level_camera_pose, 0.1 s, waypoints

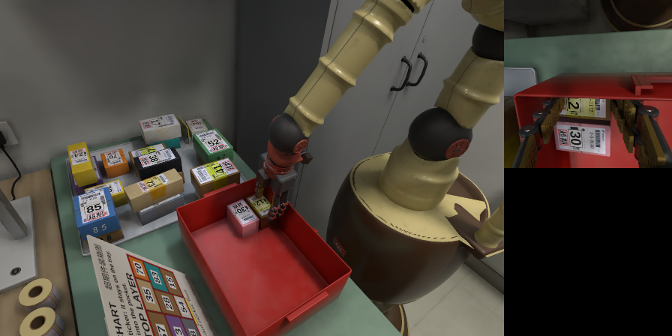R 70 597 556, -7 98 21, 52 22 -83, 64. Base. Camera 672, 3 65 76, 100 -5 0
R517649389493598521552522417064 B500500500

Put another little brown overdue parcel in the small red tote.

R518640388493598520552521417064
